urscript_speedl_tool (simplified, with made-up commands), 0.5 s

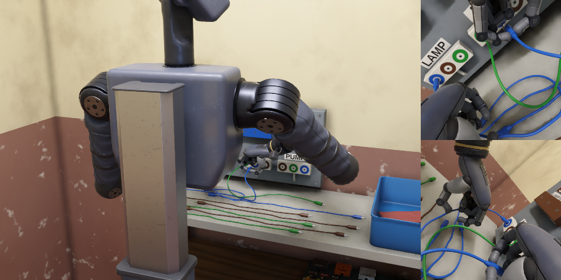R 127 593 1597, -24 93 29, -84 -35 42, 0, tips 17 37 105, 19 56 108, 6 45 63, -10 43 56, -22 42 51. L -3 637 1569, -7 100 6, -37 3 -93, 9, tips 17 -30 106, 18 -64 108, 7 -43 74, -10 -40 66, -21 -39 59. Base. Camera 673, 0 28 96, 100 2 0

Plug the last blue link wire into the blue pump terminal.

right: speedl(in_tool([-0.050, 0.002, 0.006, 0.00, 0.00, 0.00]), a=5)
right: rq_move(255)
right: set_thumb([0.000, 0.000, 0.000])
right: set_index([0.000, 0.000, 0.000])
right: set_middle([0.000, 0.000, 0.000])
right: set_ring([0.000, 0.000, 0.000])
right: set_little([0.000, 0.000, 0.000])
left: speedl(in_tool([0.007, -0.024, 0.040, 0.01, 0.02, 0.07]), a=5)
left: rq_move(231)
left: set_thumb([0.000, 0.000, 0.000])
left: set_index([0.000, 0.000, 0.000])
left: set_middle([0.000, 0.000, 0.000])
left: set_ring([0.000, 0.000, 0.000])
left: set_little([0.000, 0.000, 0.000])
set_base([0.000, 0.000, 0.000])
